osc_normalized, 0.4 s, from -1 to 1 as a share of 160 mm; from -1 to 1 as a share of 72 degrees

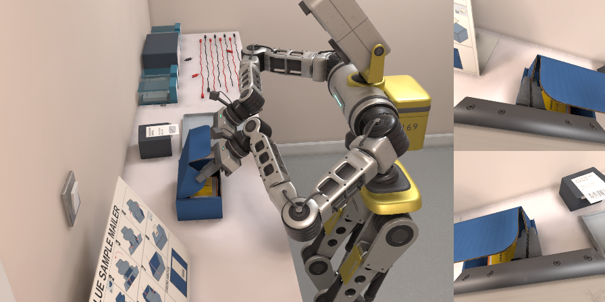R 511 -86 1023, 77 -3 -63, -4 -100 -1, 2. L 515 105 1022, 77 1 -64, 2 -100 1, 2. Base. Camera 485 1296 1823, -3 -85 -52, -100 6 -4

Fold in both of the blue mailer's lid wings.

[-0.031, -0.012, -0.074, -0.008, -0.119, 0.009, 1.00, -0.028, -0.026, -0.067, 0.009, -0.120, -0.017, 1.00, 0.000, 0.000, 0.000]
